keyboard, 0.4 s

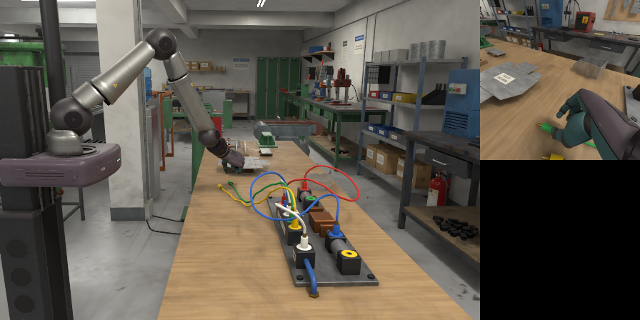R -31 382 1459, -14 84 52, 97 0 25, 10, tips 15 29 125, 15 63 126, 6 44 74, -10 40 66, -22 39 60. Base. Camera 450, 0 22 97, 100 -1 0

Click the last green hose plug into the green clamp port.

> a1 f14 w3
